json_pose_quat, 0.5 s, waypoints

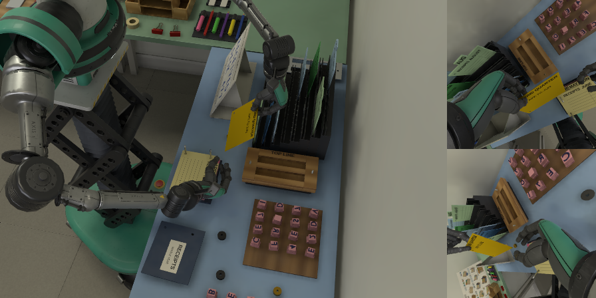R 431 -145 130, -6 100 -4, 58 0 -81, 19, tips 15 30 124, 24 64 125, 6 64 125, -10 40 66, -21 39 59. L 497 16 205, -62 -5 -78, -78 -6 63, 0, tips 15 -40 124, 23 -53 125, 6 -52 124, -10 -42 56, -22 -42 51. Base. Camera 630 -882 1184, -15 59 -79, 97 25 0
{"right": {"position": [0.431, -0.145, 0.130], "rotation": [0.664, -0.680, -0.244, -0.190], "gripper": 0.019, "thumb": [0.015, 0.030, 0.124], "index": [0.024, 0.064, 0.125], "middle": [0.006, 0.064, 0.125], "ring": [-0.010, 0.040, 0.066], "little": [-0.021, 0.039, 0.059]}, "left": {"position": [0.497, 0.016, 0.205], "rotation": [0.245, 0.694, -0.639, -0.223], "gripper": 0.000, "thumb": [0.015, -0.040, 0.124], "index": [0.023, -0.053, 0.125], "middle": [0.006, -0.052, 0.124], "ring": [-0.010, -0.042, 0.056], "little": [-0.022, -0.042, 0.051]}, "base": [0.000, 0.000, 0.000]}

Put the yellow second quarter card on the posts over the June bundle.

{"right": {"position": [0.462, -0.120, 0.146], "rotation": [0.654, -0.627, -0.327, -0.268], "index": [0.024, 0.063, 0.125], "middle": [0.006, 0.063, 0.125], "little": [-0.021, 0.039, 0.060]}, "left": {"position": [0.494, 0.013, 0.199], "rotation": [0.249, 0.693, -0.638, -0.225], "thumb": [0.016, -0.049, 0.120], "index": [0.022, -0.048, 0.123], "middle": [0.006, -0.047, 0.122]}}
